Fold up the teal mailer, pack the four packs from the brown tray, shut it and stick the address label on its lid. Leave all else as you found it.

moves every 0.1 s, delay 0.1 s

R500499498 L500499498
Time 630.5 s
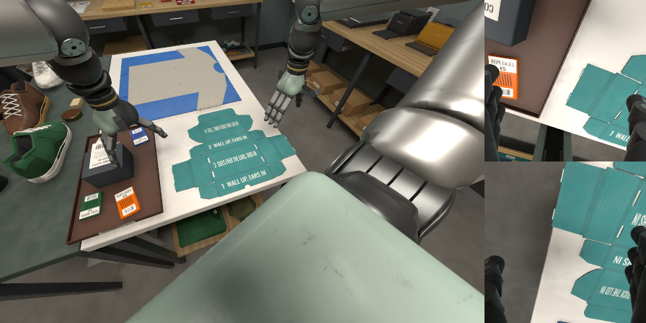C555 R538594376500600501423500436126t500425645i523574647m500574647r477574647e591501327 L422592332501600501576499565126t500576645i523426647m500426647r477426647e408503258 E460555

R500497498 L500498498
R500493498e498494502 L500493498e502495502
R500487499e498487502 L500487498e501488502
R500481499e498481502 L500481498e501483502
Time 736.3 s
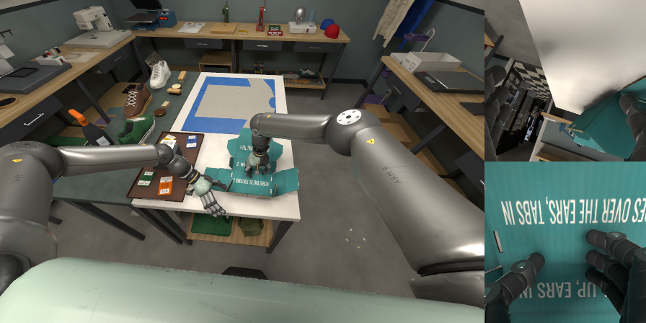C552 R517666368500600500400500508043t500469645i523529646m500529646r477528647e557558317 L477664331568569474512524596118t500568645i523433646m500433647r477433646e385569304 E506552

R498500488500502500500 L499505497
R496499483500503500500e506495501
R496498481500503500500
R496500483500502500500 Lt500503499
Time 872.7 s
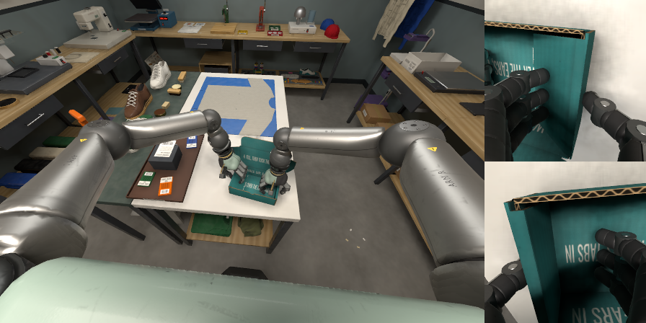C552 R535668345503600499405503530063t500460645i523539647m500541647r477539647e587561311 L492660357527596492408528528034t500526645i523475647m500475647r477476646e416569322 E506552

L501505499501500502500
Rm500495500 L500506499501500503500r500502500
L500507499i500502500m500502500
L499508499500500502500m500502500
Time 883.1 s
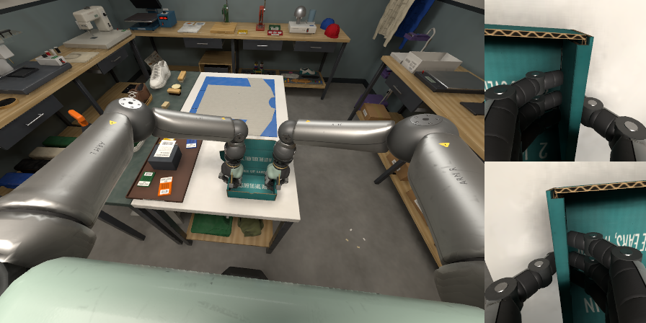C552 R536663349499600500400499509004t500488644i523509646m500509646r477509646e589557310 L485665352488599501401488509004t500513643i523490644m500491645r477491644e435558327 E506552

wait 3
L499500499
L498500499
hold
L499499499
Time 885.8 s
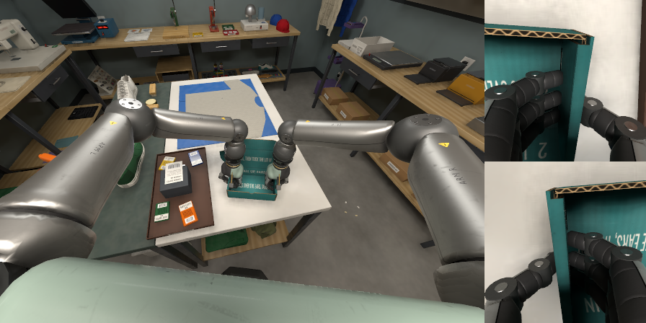C552 R536663349500600500400500509003t500488644i523509646m500509646r477509646e589557310 L485665352489599501401489509004t500512643i523490644m500490645r477491644e435559327 E506552

hold
hold
R498502499t500514494i500492497m500492497r500492497 L498502499t500488494i500505498m500506498r500504499
R500504499t500502499i500499499m500499499r500499499 L500504499500500500500t500498499i500501500m500501500r500501500
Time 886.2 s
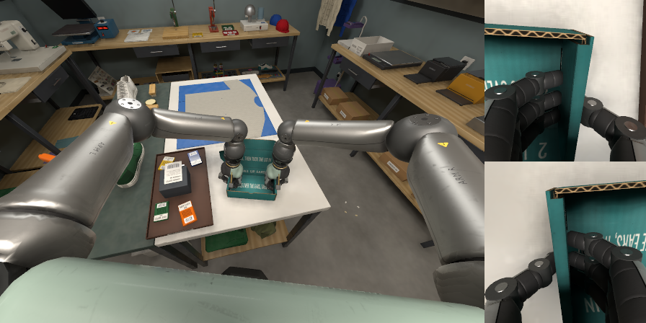C552 R536663349500600500400500509004t500488644i523509646m500509646r477509646e588557311 L485665353489599501401488509004t500512643i523490644m500490645r477490644e434559327 E506552

R501504499t500499500i500501500m500501500r500501500 L501504499t500501500i500499500m500499500r500499500
R501502499 L501502499
Rt500499500i500501500m500501500r500501500 Lt500500499i500499500m500499500r500499500
R500498499 L500500498t500501500i500499500m500499500r500499500
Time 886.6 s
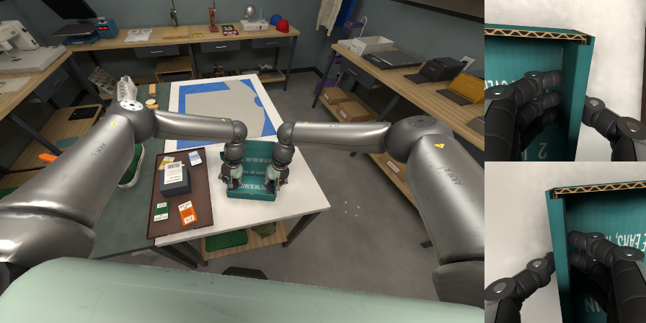C552 R536665350500600500400500509007t500486645i523511647m500511647r477511647e587558311 L485667353488599501401488509008t500514643i523489645m500489645r477489644e435560327 E506552

Rt500496500i500504500m500504500r500504500 L500498499t500504500i500496500m500496500r500496500
R500496499t500491500i500509500m500509500r500509500 L500496499t500510501i500490501m500490501r500490501
R500486498t500488500i500511500m500511500r500511500 L500486499t500514501i500487501m500486501r500486501
R500475498t500487500i500512500m500513500r500513500 L500475499t500514501i500485501m500485501r500485501e500480502
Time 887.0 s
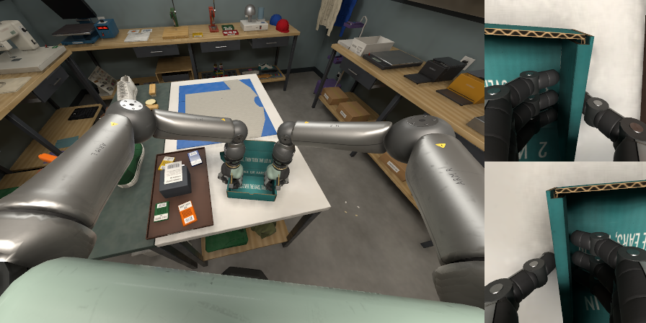C552 R536663349500600500400500509018t500481645i523517647m500517647r477516647e588558311 L485666352488599501401488509019t500520644i523483645m500483646r477483645e435559327 E506552

R499465499t500489500i500510500m500511500r500511500 L499466499t500514501i500486501m500486501r500486501e501466502
R500460499500498500500t500494500i500507500m500507500r500507500 L497460498500499500500t500513501i500486501m500487501r500486501e498461501
R503461500502489501500 L484461496500495499500t500513500i500487500m500487500r500487500e480468498
R507466500503479502500 L470468492500491498500t500513500i500487500m500487500r500487500e461484494
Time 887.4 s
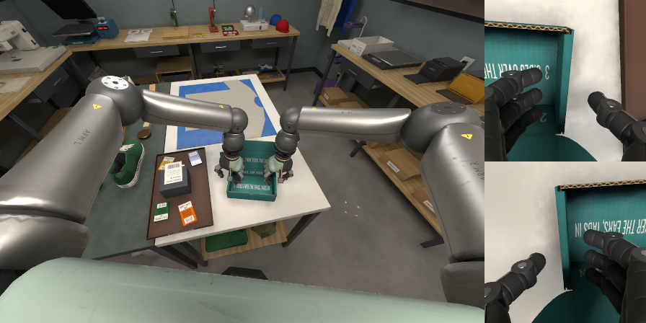C552 R536649349500600501400500506041t500470645i523528647m500528647r477528647e590550310 L484651352489599501401489508051t500535645i523466647m500466647r477466646e433546327 E506552

R508471501504473503500 L460481485501488496500t500510500m500490500r500490500e447495489
R509480500503470504500 L455495475500486496500i500494500e445501485
R510481501504469504500 L455499468500485496500
R511481502505469503500 L458500463500486497500
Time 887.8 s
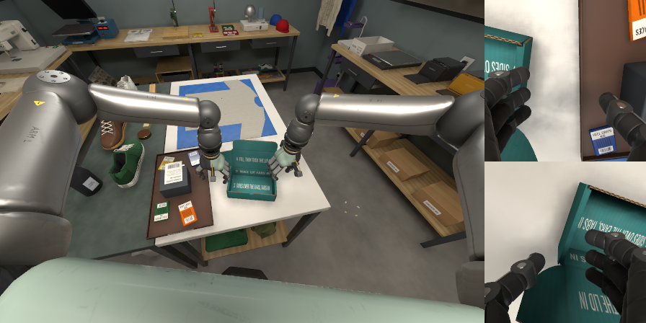C552 R540638350494600505406496465042t500469645i523529647m500529647r477529647e599541306 L467645345494600500401494489073t500546645i523455646m500455647r477455646e412543323 E506552

R511482501504469503500 L461500461500487497500
R511482501504469504500 L461500462501487497500
R511482501504469504500 L460501462501487496500
R510482501505470504500 L463504464500487496500
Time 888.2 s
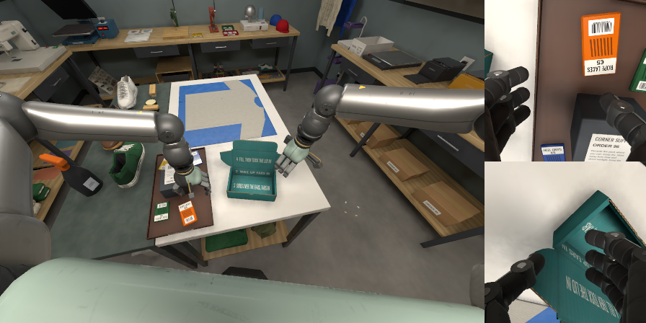C552 R544630351485599507432495426042t500469645i523529647m500529647r477529647e607536301 L449645328500600501405500469074t500546645i523455646m500455647r477454646e389545310 E506552

R509482501505471503500e509488490 L472515472500490498500
R510484501504472503500e506487492 L482527482500494499500e486512485
R510486502503475503500 L492530491
R508489502503479502500 L499526498
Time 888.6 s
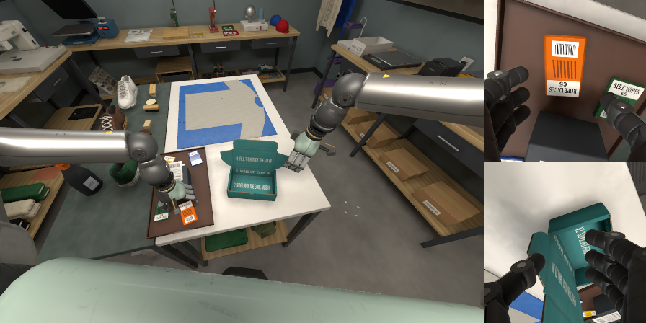C552 R549622353478597506469499405042t500469645i523529647m500529647r477529647e612531296 L439653319503600502410503457074t500547645i523455646m500455647r477454646e375549298 E506552

R506491501502484502500 L501515499
R504492500502489502500 L500504499500500500500
R502495498501494501500
hold
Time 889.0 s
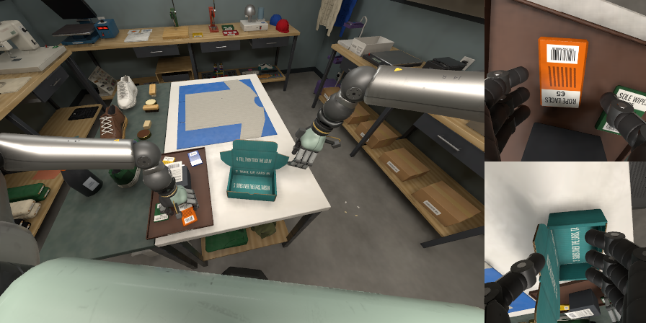C552 R550619353474597504490501400042t500469645i523529647m500529647r477529647e613529294 L438659318503600501410503457074t500547645i523455646m500455647r477454646e375552297 E506552

hold
hold
hold
hold
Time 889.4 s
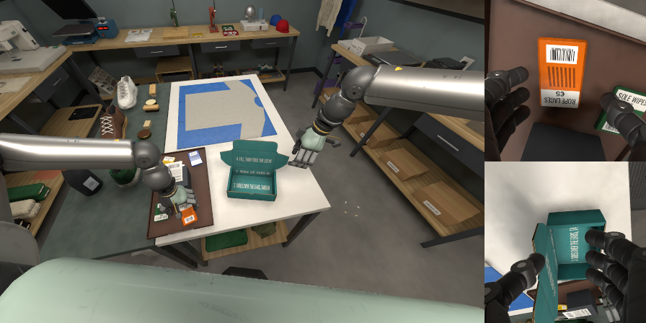C552 R550619353474597503491501400042t500469645i523529647m500529647r477529647e614528294 L438659318503600501410503457074t500547645i523455646m500455647r477454646e375552298 E506552

R501499498 L502499499
L503499499
hold
R501500499
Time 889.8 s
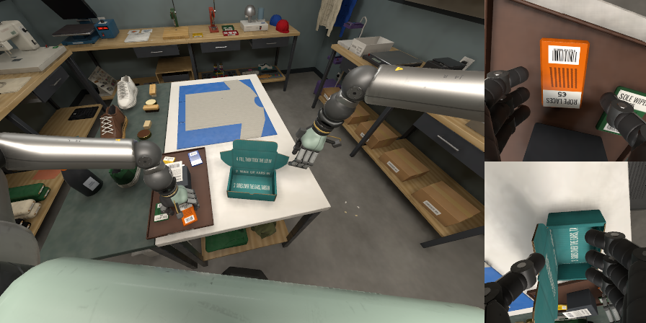C552 R550619353474597503491501400042t500469645i523529647m500529647r477529647e614528294 L439659318503600501410503457074t500547645i523455646m500455647r477454646e375552298 E506552

hold
hold
L503507498500499500500t500499500i500501500m500501500r500501500
L505515497500498500500
L505519497500498500500
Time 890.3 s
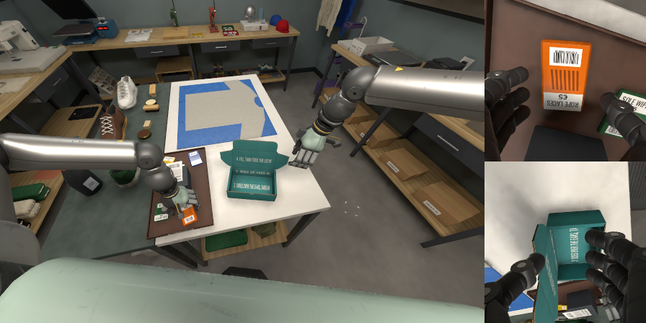C552 R551619353474597503491501400042t500469645i523529647m500529647r477529647e614528294 L440660318503600501410503456074t500546645i523455646m500455647r477454646e376553299 E506552

L503519498
L501515498
L500510498
hold
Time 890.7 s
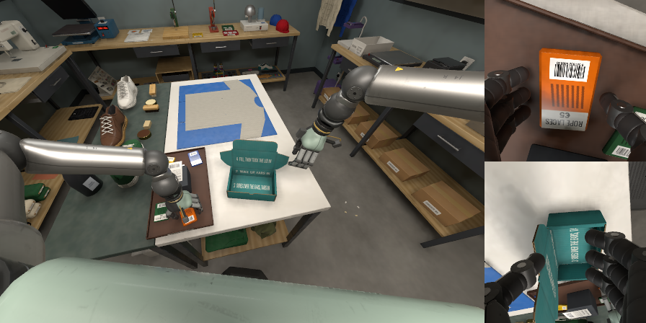C552 R551619353474597503491501400042t500469645i523529647m500529647r477529647e614528294 L441668318503600501411503455073t500546645i523455646m500455647r477455646e378557300 E506552

L500502499
hold
hold
Lt500498500i500502500m500501500r500502500
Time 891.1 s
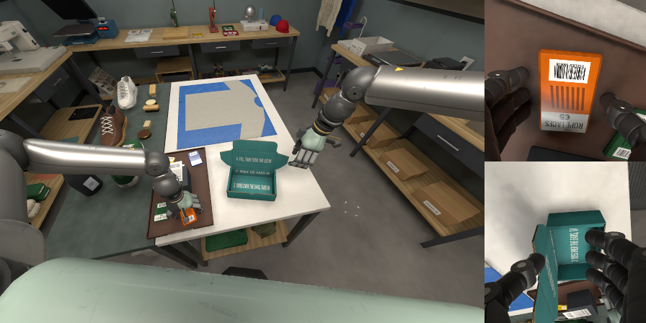C552 R551619353474597503491501400042t500469645i523529647m500529647r477529647e613529294 L441669318502600501411502455073t500546645i523455646m500455647r477455646e379558301 E506552

Lt500495500i500505500m500505500r500505500
Li500505500r500505500
L500502499t500495500i500505500r500505500
R500499499 L500503499t500495500i500505500m500505500r500505500
Li500505500m500505500r500505500
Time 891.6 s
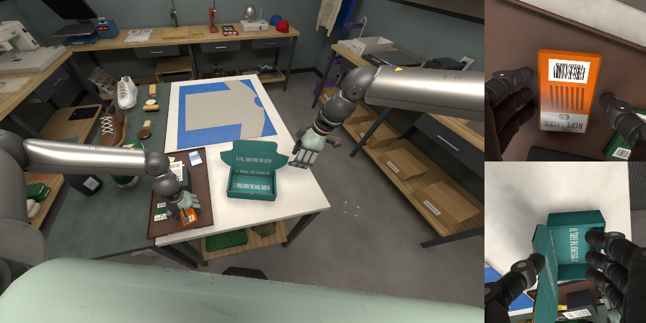C552 R551619353474597503491501400042t500469645i523529647m500529647r477529647e614529294 L441669318502600501411502455070t500546645i523460646m500458647r477460646e379558301 E506552

Lt500494500i500505500r500505500
Li500505500m500505500r500505500
Li500505500m500505500r500505500
L500502498i500505500m500505500r500505500
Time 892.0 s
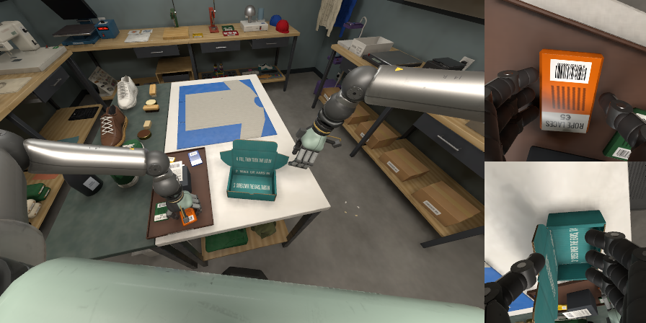C552 R551619353474597503491501400042t500469645i523529647m500529647r477529647e613529294 L441669318502600501411502455067t500545645i523465646m500461647r477465646e379558301 E506552

Li500505500m500505500r500505500
L500503499t500494500i500505500m500505500r500505500
Lt500499500i500501500m500505500r500500501
Lm500505500r500499500
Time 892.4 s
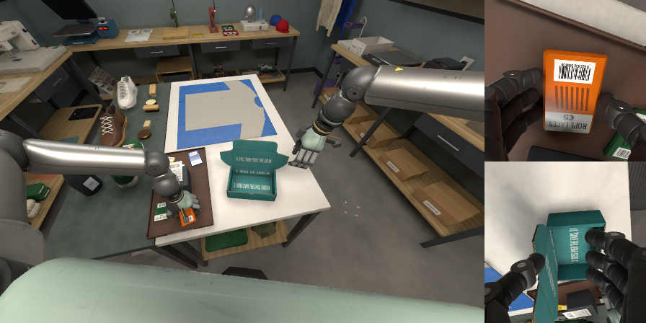C552 R551619353474597503491501400042t500469645i523529647m500529647r477529647e614529294 L441669318502600501411502455061t500544645i523469647m500466647r477469647e379558301 E506552

Li500499500m500505500
Lm500505500
Lm500505500
Lm500505500
Lt500499501m500501500
Lt500494501i500503500m500502500r500502500
Lt500488500i500505499m500505499r500505499
L499503498t500484499i500507499m500507499r500507499
Lm500507499
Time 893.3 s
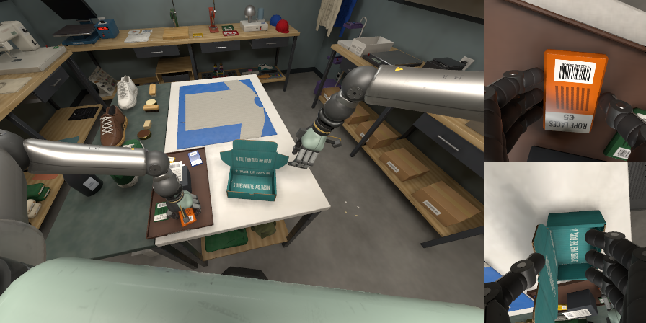C552 R551619353474597503491501400042t500469645i523529647m500529647r477529647e613529294 L441669318502600501411502455057t500545645i523470647m500469647r477469646e379558301 E506552

Li500507499m500508499r500506499
Lt500485499r500506499
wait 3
L500494499
L501487499
L501477499
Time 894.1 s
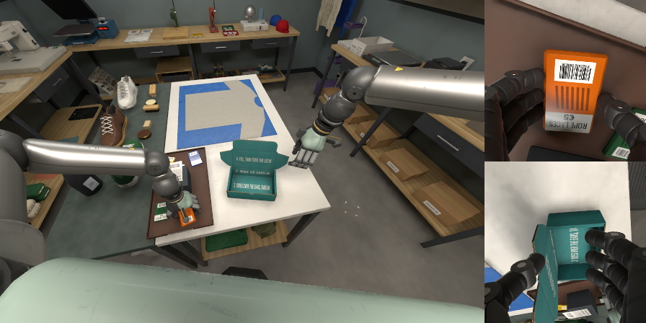C552 R551619353474597503491501400042t500469645i523529647m500529647r477529647e614529294 L441668318502600501411502455055t500543645i523470647m500470647r477470646e379558301 E506552

L500469499
L503460501500501500500
L507457506500503500500
Re498501502 L518464519500507500500e515479517
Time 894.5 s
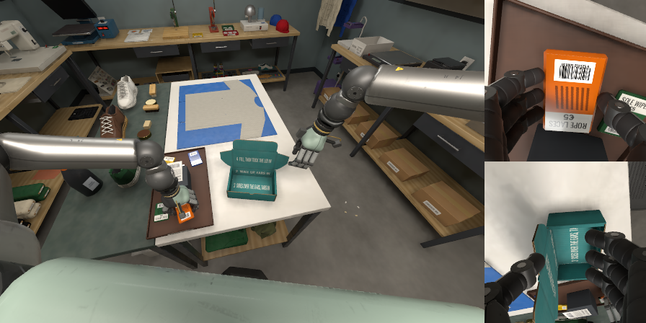C552 R551619353474597503491501400042t500469645i523529647m500529647r477529647e614528294 L441656318503600501411503455055t500543645i523470647m500470647r477470646e376552299 E506552

L529476531500512501500
L535489537500515501500
L538495539500515501500
L538498538500515501500
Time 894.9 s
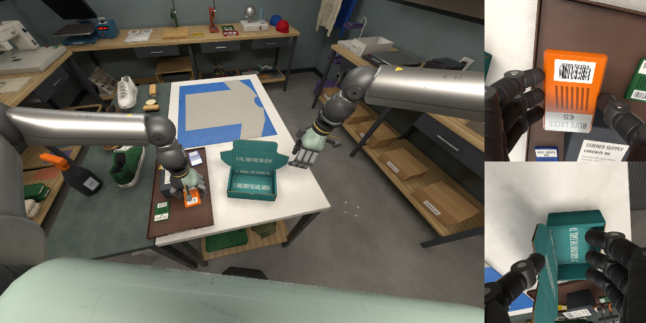C552 R551619353474597503491501400042t500469645i523529647m500529647r477529647e614529294 L452645330503600501405503470055t500543645i523470647m500470647r477470646e386545309 E506552

L538498537501516501500e545497527
L541498532501515500500e549495524
L546498527501513500500
L550499517501510500500
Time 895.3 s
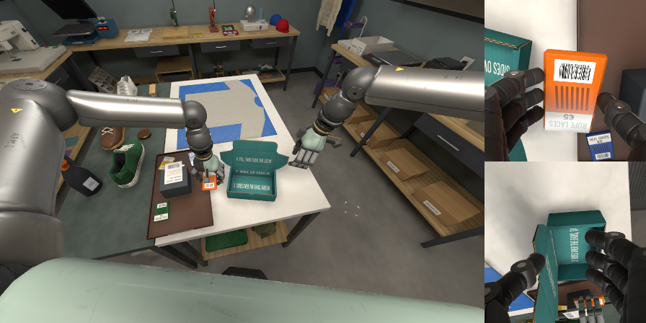C552 R551619352474597503491501400042t500469645i523529647m500529647r477529647e614529293 L469644346502600500400502492055t500543645i523470647m500470647r477470646e406544320 E506552

L552499507500507500500
L554499501500505500500
L553500498501505500500e554498507
L551506498501505500500e555495504
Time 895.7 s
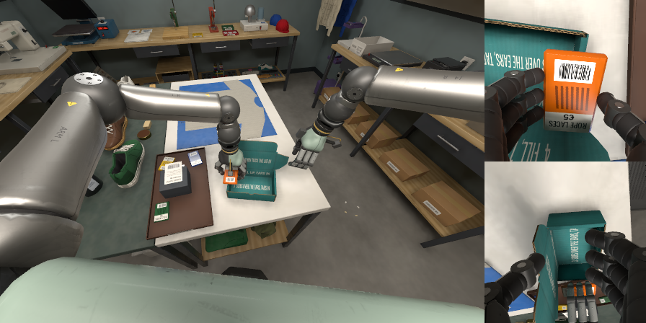C552 R550620352474597503491501400042t500469645i523529647m500529647r477529647e613529293 L488644351501600500400501504055t500543645i523470647m500470647r477470646e427545326 E506552

L544513500501504500500e549504501
L527527500e534516500
L509539501e518528499
L498539501e508530499
